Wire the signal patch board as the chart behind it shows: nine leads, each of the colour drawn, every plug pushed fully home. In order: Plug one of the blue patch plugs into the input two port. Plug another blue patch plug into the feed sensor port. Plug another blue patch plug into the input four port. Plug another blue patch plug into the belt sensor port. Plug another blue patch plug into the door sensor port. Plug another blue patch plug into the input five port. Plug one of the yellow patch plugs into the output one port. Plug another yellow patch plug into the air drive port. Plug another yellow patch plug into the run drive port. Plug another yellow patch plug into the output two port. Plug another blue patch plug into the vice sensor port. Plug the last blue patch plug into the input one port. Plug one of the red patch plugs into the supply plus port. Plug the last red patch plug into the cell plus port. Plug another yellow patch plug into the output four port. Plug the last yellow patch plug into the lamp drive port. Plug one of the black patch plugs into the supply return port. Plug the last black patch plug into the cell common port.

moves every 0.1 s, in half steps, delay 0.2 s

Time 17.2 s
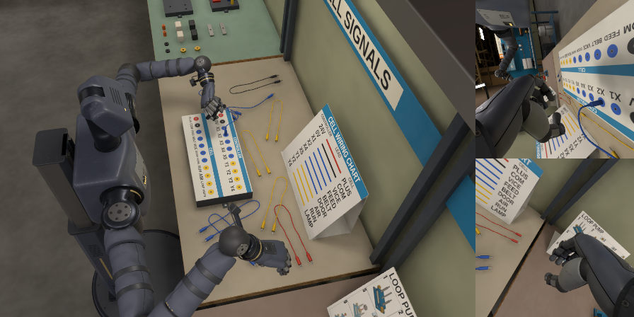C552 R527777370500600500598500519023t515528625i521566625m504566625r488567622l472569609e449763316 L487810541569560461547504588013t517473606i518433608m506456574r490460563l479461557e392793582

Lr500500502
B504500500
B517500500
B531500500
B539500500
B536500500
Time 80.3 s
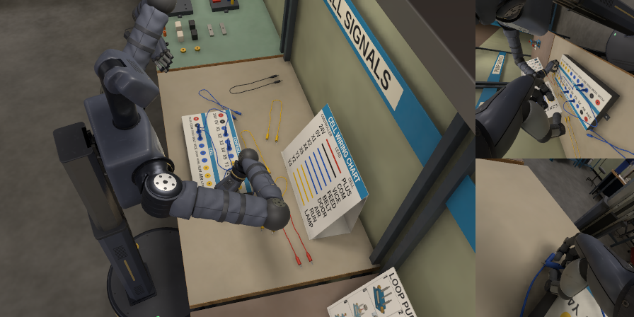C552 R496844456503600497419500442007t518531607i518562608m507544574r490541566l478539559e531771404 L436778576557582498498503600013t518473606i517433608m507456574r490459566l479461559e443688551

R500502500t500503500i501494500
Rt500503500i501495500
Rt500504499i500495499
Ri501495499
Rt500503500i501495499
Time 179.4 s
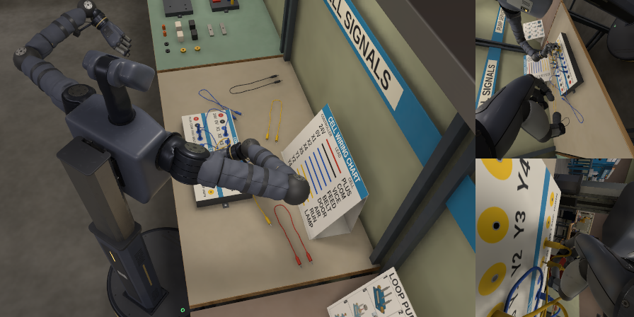C552 R471833498441559555432500427000t516536606i518557609m507545563r490543556l478542551e548772427 L390778600552582523455503589012t518472607i517433608m506457575r490460566l478461560e313749551

hold
R500508498498500500500t505520487i505479485
R500512498496500501500t505521486i505479484
R502516496494500501500t505522486
R502516498494500503500i505478484
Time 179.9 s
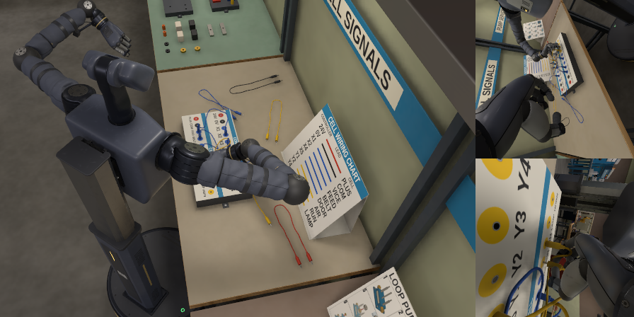C552 R471833498441559555432499427000t516536606i518557609m507545563r490543556l478542551e548772427 L390778600552582523455503589012t518472607i517433608m506457575r490460566l478461560e313749551

R502518498492500501500
R502520500492500501500
R502520498492500501500
R502518496494500501500
R504518499494498501500e501502512
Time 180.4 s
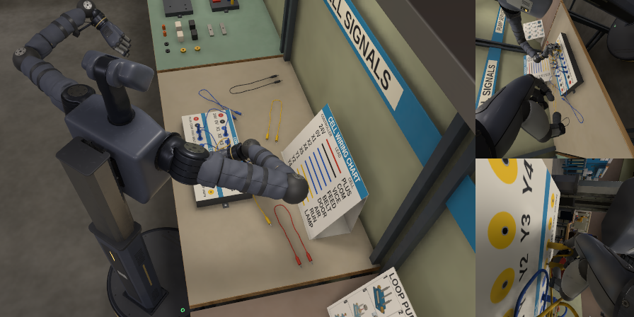C552 R471835498439561551432493427000t513537605i518557609m507545563r490543556l478542551e547773429 L390778600552582523455503589012t518472607i517433608m506457575r490460566l478461560e313749550

R504516500
R504514499502500500500
R505514495508502499500
R504514497511500495500
R502512500511500495500
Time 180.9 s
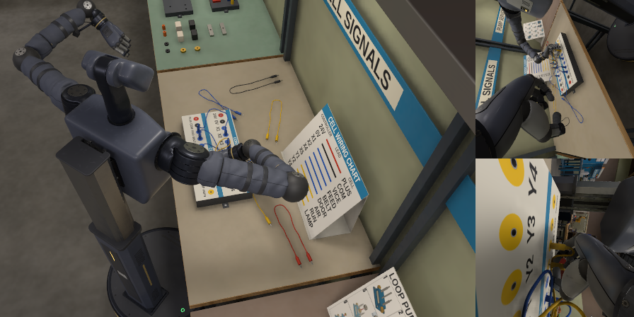C552 R472836497439561551432493427000t514537606i518557609m507545563r490543556l478542551e548773429 L390778600552582523455503589012t518472607i517433608m506457575r490460566l478461560e313749550

R502512500
R500510500500500500500
R498508500
R498504498498500502500
hold
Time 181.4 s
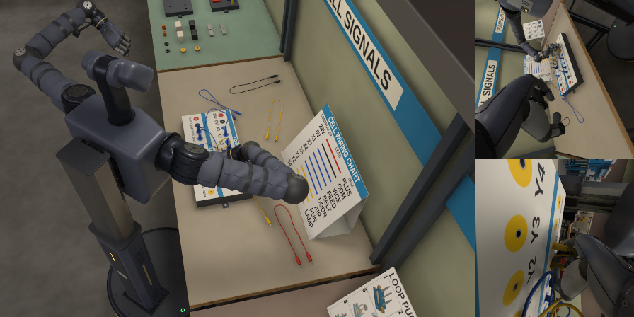C552 R472837498440560553432497427000t514537606i518557609m507545563r490543556l478542551e547773429 L390778600552582523455503589012t518472607i517433608m506457575r490460566l478461560e313749551

R498504498
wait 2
R500502500t505519488i504480485m500500501r500500501l500500501
Rt504509496i502491492m500499505r500499504l501498504
Rt503496499i500505497m499499509r500498508l501498506
R502498498t503491502i499510499m499501507r500499505l501498506
R507474491t502489503i499510500m500501505l500500503
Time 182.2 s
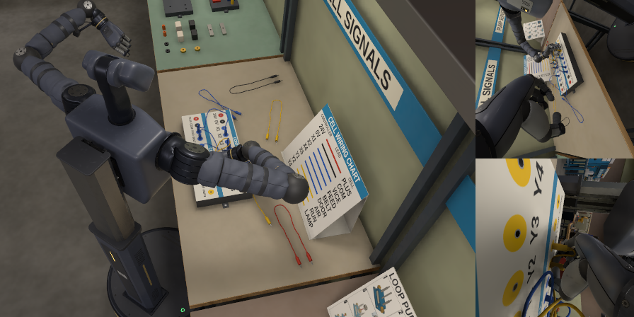C552 R471836498440560553432496427000t515536606i518557608m507544566r490542558l478541553e547773429 L390778600552582523455503589012t518472607i517433608m506457575r490460566l478461560e313749551

R516446484t500493501i498508501m500500504r500500503l500500502
R532424472496500498500t500498499i499505500m500500504l500500502
R547412459491502493500m500499503
R563414449478504481500i500500499m500499500r500499501
R575426445467508474500i500497500r500499501
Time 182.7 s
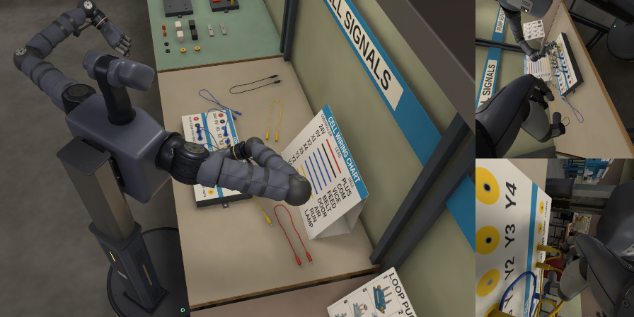C552 R477824493441562552432496427015t518527607i517570608m506544575r490541565l478540559e548764418 L390778600552582523455503589012t518472607i517433608m506457575r490460566l478461560e313749551

R580446443460510469500
R580464443456510466500
R577480445454510464500i500499500
R577490449454510464500i500499500
R577500451454510464500
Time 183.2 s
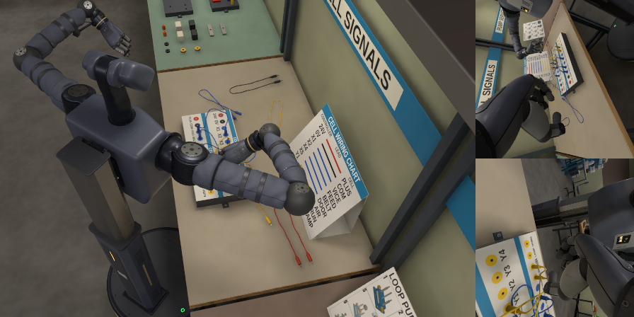C552 R498809477465589530424492435014t518527606i517568608m506543575r490540566l478540559e546753405 L390778600552582523455503589012t518472607i517433608m506457575r490460566l478461560e313749551

R575508451454510464500
R570520452456510464500
R570534454456510462500
R568554456454510462500e509508525
R561572461456510464500e511512538
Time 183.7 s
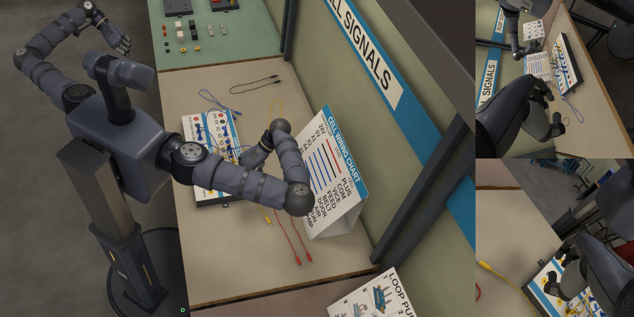C552 R519811461497600492416494447013t518527606i517567608m506543574r490540566l478540559e546753406 L390778600552582523455503589012t518472607i517433608m506457575r490460566l478461560e313749551

R548588472463508471500
R533596480474506479500
R518588488487502488500
R507568495497500496500
R500536498
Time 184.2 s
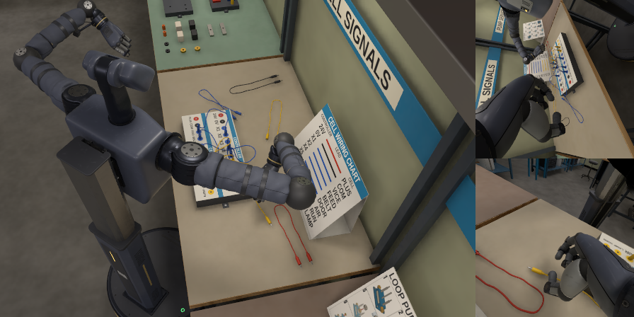C552 R533833452520590460411499455013t518527606i517567608m506543574r490540566l478540559e549759416 L390778600552582523455503589012t518472607i517433608m506457575r490460566l478461560e313749551

hold
R500502500
R500500500
R500502498
R497510488
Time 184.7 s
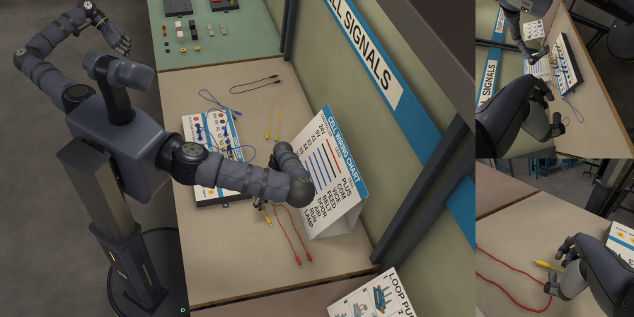C552 R533839451521589460411500455013t518527606i517567608m506543574r490540566l478540559e549760417 L390778600552582523455503589012t518472607i517433608m506457575r490460566l478461560e313749551

R497520475500502500500
R498530469
R497536473500502500500
R498536484500502500500
R501532494500502500500
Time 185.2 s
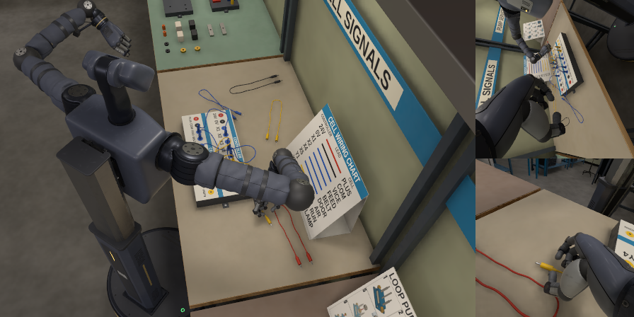C552 R533846445520589459410500456013t518527606i517567608m506543574r490540566l478540559e548762415 L390778600552582523455503589012t518472607i517433608m506457575r490460566l478461560e313749551

R500526498
R498520498
R500512498
R500504500t499501500
hold
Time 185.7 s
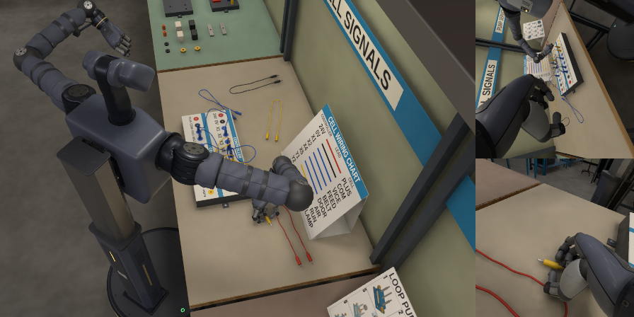C552 R533852444520589459410500457013t518527606i517567607m506543574r490540566l478540559e548764416 L390778600552582523455503589012t518472607i517433608m506457575r490460566l478461560e313749551

hold
Rt499505500i500495500
hold
hold
Ri500496500
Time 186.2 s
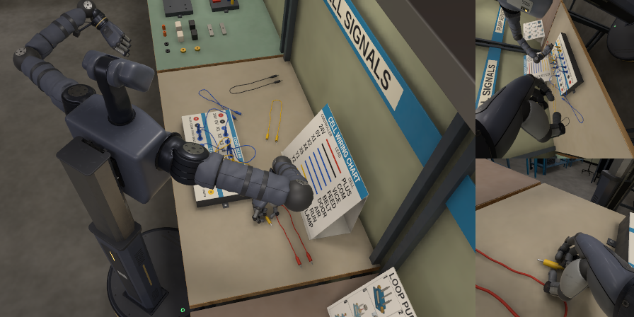C552 R533852445520589459410500457009t518529606i518563607m506543574r490540566l478540559e548764416 L390778600552582523455503589012t518472607i517433608m506457575r490460566l478461560e313749551

Ri500496500
Rt499503500i500496500
Rt499504501i500496501
Ri500496501
Rt499504500i500496500
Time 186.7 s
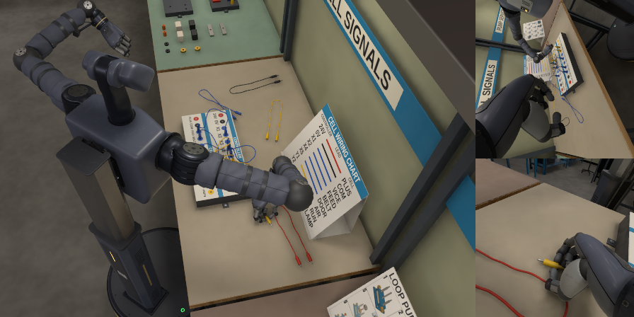C552 R533852445520589459410500457003t518533606i518558607m506543574r490540566l478540559e548764416 L390778600552582523455503589012t518472607i517433608m506457575r490460566l478461560e313749551

Rt500503498i501496498
Rt500511494i502490494m500500497r500501498l501500498
Rt502517490i504484490r500500497
Rt502518490i504483489m500500497r500500497l501500497
Rm500500497r500500497
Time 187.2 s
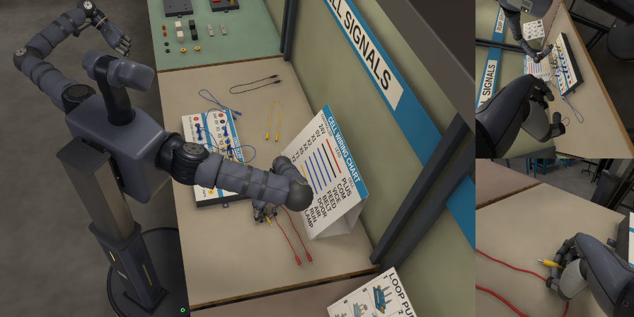C552 R533852445520589459410500457000t518535605i519556607m506543572r490540564l479540558e548764416 L390778600552582523455503589012t518472607i517433608m506457575r490460566l478461560e313749551

Rm500500497r500500497l501500498
Rt502518489i504483489m500500497r500500497l500500498
Rm500500497l500500498
R500488500t502518490m500500497r500501497l500500498
R500458500
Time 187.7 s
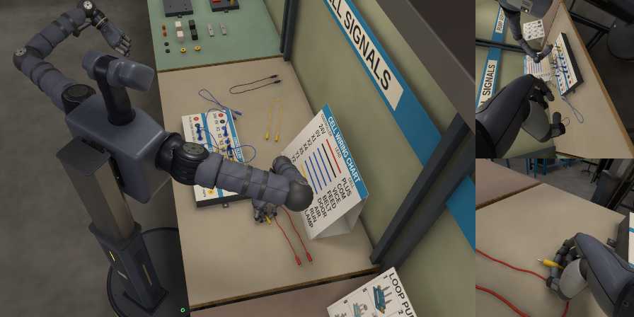C552 R533852445519589459410500457000t518535606i519556607m506543567r490540560l479540554e548764416 L390778600552582523455503589012t518472607i517433608m506457575r490460566l478461560e313749551

R498424504t501515492i503485491m500500497r500501498l500501498
R493400511t500511495i502489494r500501498l500501498
R487390521506500503500m500501498
R480384532515502508500t501512493i502488492r500501499l500501499
R472394545527502513500t502514492i503487491m500501499r500502499
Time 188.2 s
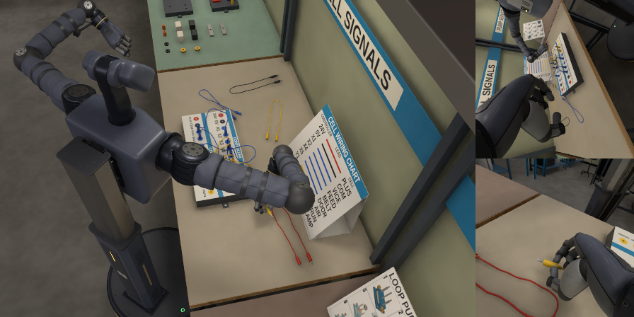C552 R531831447519590462410500456000t518535606i519556608m506544563r490541556l478541551e547757409 L390778600552582523455503589012t518472607i517433608m506457575r490460566l478461560e313749551

R463412558536502517500t502515491i502485490
R458434565542502519500t502516490
R455456569544502522500
R455476569544502522500
R457488569544504522500
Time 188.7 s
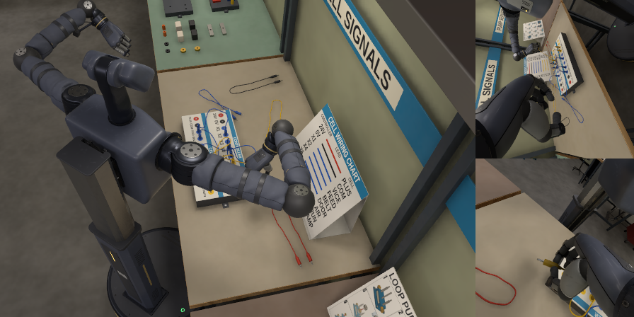C552 R521810464504600494409501458000t517536606i519556608m506545562r490543556l478542551e546752404 L390778600552582523455503589012t518472607i517433608m506457575r490460566l478461560e313749551

R457500567546504522500
R458508565546502522500e501496494
R458520563546502520500
R460532566548502520500
R463550558546502522500
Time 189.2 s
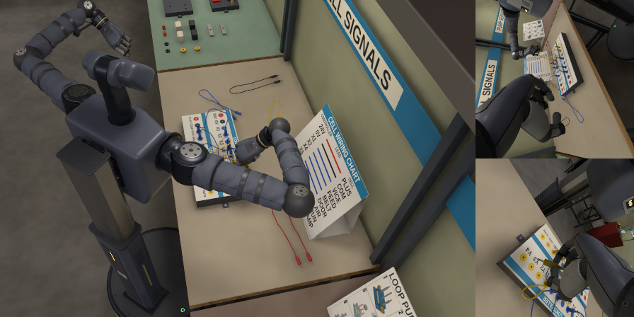C552 R508810484486593534408501461000t517536606i519556608m506545562r490543556l478542551e546752404 L390778600552582523455503589012t518472607i517433608m506457575r490460566l478461560e313749551

R470568547540504519500
R480572534531502514500
R490560517
R495544507
R498526502502502500500t502514492i503487492
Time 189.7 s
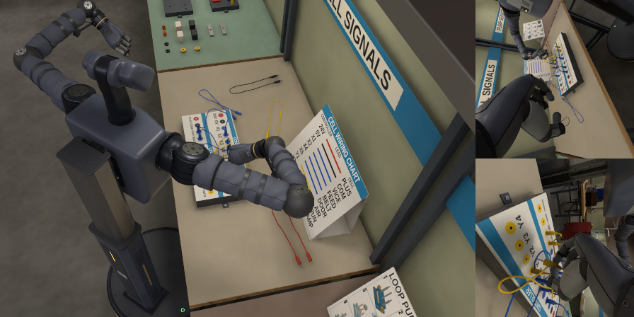C552 R501825496475576560408500462000t517536606i519556608m506545562r490543556l478542551e547758408 L390778600552582523455503589012t518472607i517433608m506457575r490460566l478461560e313749550

R498514500t502509495i502491495
Rt501507497i501493497
R500502500
Ri501493496
Rt501507496
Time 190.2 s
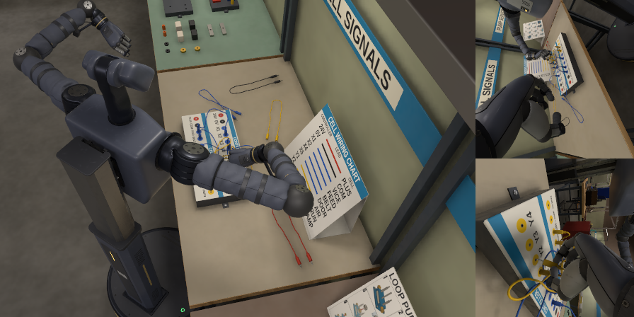C552 R501829496475575561407500463000t518535606i519556608m506545562r490543556l478542551e547759409 L390778600552582523455503589012t518472607i517433608m506457575r490460566l478461560e313749550

R500500500
hold
R498502502
R493506505
R491508507498500498500
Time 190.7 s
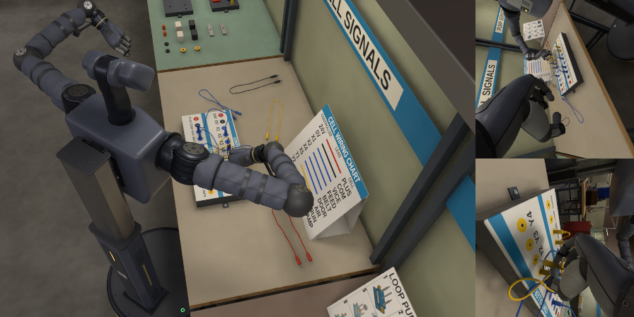C552 R501829496475575561407500463000t518535606i519556608m506545562r490543556l478542551e547759409 L390778600552582523455503589012t518472607i517433608m506457575r490460566l478461560e313749551

R493508507
R493506507
R493506505
R498504502
R504504499
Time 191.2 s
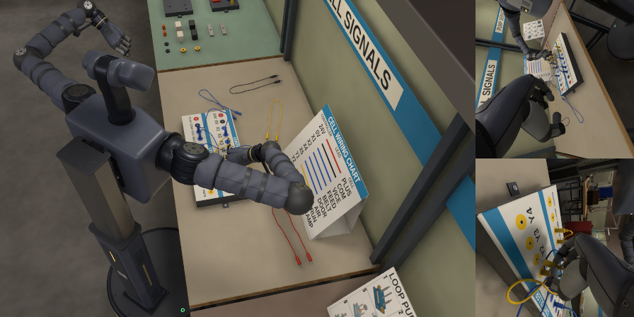C552 R499831498476576560407500463000t518535606i519556608m506545562r490543556l478542551e547761412 L390778600552582523455503589012t518472607i517433608m506457575r490460566l478461560e313749551

R506504497508500503500
R505500495519500508500
R505498491525498511500
R505498489529498512500t501508496i501492496
R505500489523500509500
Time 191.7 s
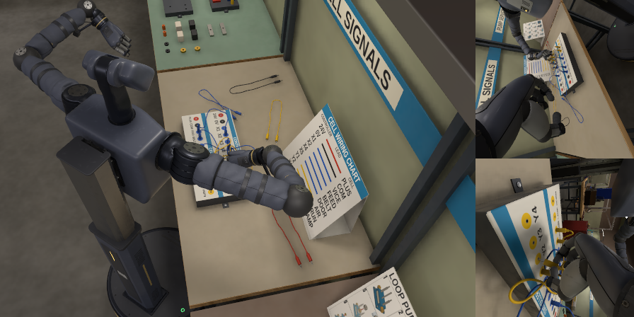C552 R499831497472567568408500462000t518535606i519556608m506545562r490543556l478542551e546761408 L390778600552582523455503589012t518472607i517433608m506457575r490460566l478461560e313749551

R505500489
R506502487t501510495i502491495
R506502487t501511494i502489493
R505504491t502513493i503488492
Rt502515492i501485490
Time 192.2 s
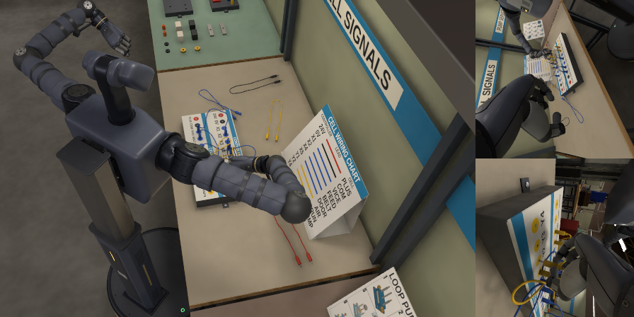C552 R500831495469559575408500462001t518535606i520556609m506545562r490543556l478542551e545759403 L390778600552582523455503589012t518472607i517433608m506457575r490460566l478461560e313749550

R506504501t503516491i501484489
R502504502t503512494i503488493
Rt503513493i503487492
Rt503514492i503486491
Rt503516491i504484489
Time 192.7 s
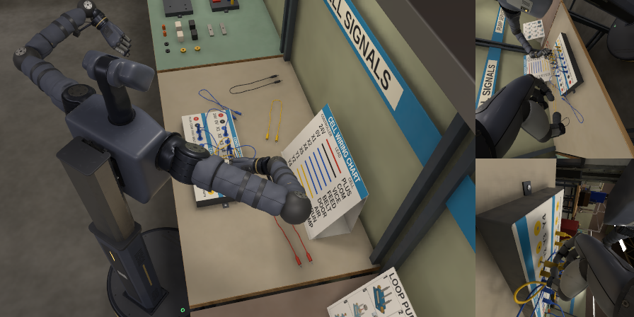C552 R501831494470559575408500462000t518535606i518556608m506545562r490543556l478542551e545760403 L390778600552582523455503589012t518472607i517433608m506457575r490460566l478461560e313749551

hold
hold
R500508500500500502500t503518489i504482487
R500514500498500504500t504520487i505480485
R502516500496500503500t504521487i505479485
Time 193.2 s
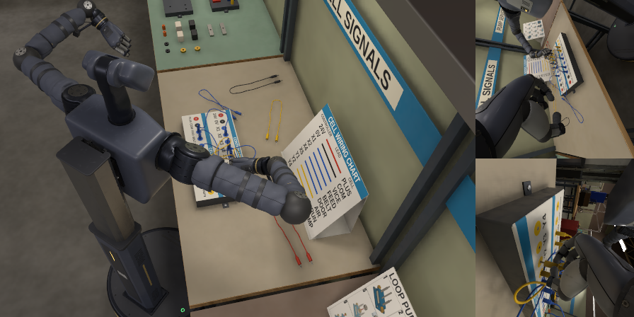C552 R501832494469559575408500462000t518536606i518556608m506545562r490543556l478542551e545760403 L390778600552582523455503589012t518472607i517433608m506457575r490460566l478461560e313749551

R502516500494500503500
R504518499493500505500i505479484
R504518499493500505500
R504518499494500503500
R502514496496500503500
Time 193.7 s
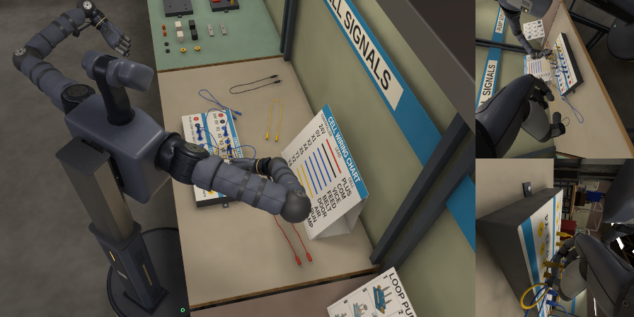C552 R501834494467561572408494462000t516536605i518557609m506545562r490543556l478542551e545762406 L390778600552582523455503589012t518472607i517433608m506457575r490460566l478461560e313749550

R504514497496500503500
R506516497496500503500
R507516495500502500500
R505516493505502495500
R505518495507500491500
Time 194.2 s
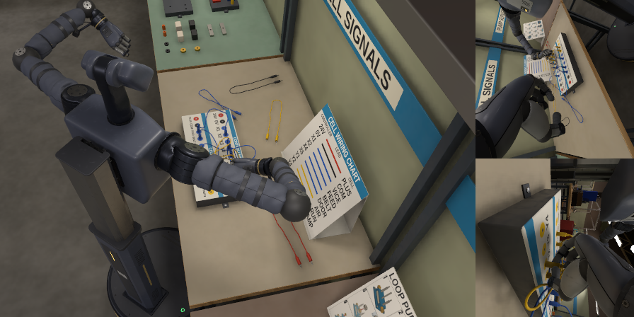C552 R501834494465561571408492462000t515536605i518557609m506545562r490543556l478542551e545762406 L390778600552582523455503589012t518472607i517433608m506457575r490460566l478461560e313749550

R506518497507500491500
R504518499502500496500
R502516498498500502500
R502514498
R500510498
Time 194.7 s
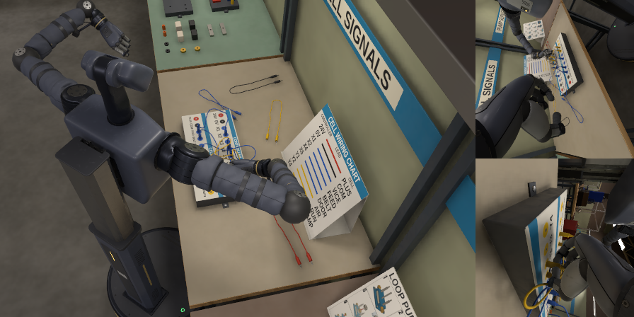C552 R501835494468559574408497462000t515536605i518557609m506545562r490543556l478542551e545762405 L390778600552582523455503589012t518472607i517433608m506457575r490460566l478461560e313749550

R500510498498500500500
Rt505521487i505478484
hold
hold
R500506498t503511494i503488493
R500502500t501500500i500499500
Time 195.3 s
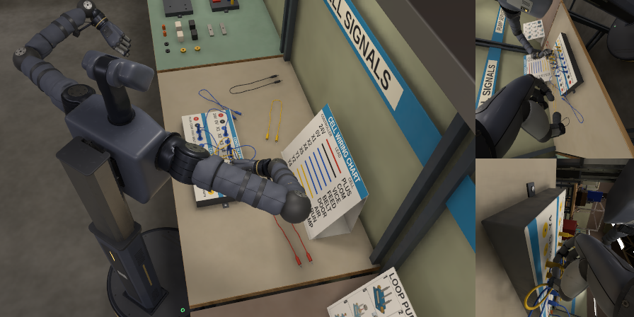C552 R501835494468560573408496462000t515536605i518557609m506545562r490543556l478542551e545762405 L390778600552582523455503589012t518472607i517433608m506457575r490460566l478461560e313749551

Rt500498500i499501500
R502498498t500497500i497503499
R505474495t500496501i499504499
R510444487t500493501i499509499m500499503r500499502l500499501
R518416482t501495501m500499507r500496503l501497503
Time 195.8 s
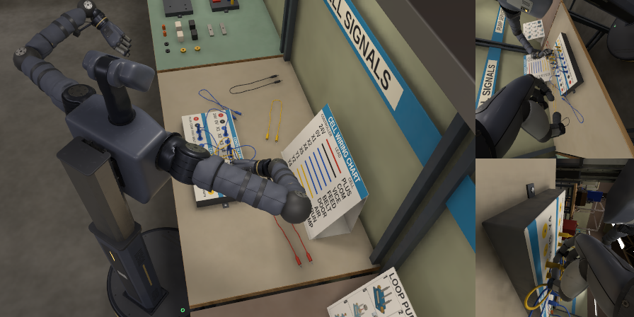C552 R502833493468560573408496462004t515533606i518560608m506545562r490543556l478542551e545760404 L390778600552583523455503589012t518472607i517433608m506457575r490460566l478461560e313749551

R528398481498502500500i499504499m500499508r500499505l501498505
R542388483492510499500t502499500m500500506r500499504
R558388487484520500500m500500505r499501505l500500502
R575396493476526501500l500500502
R589406501472532501500r500500502
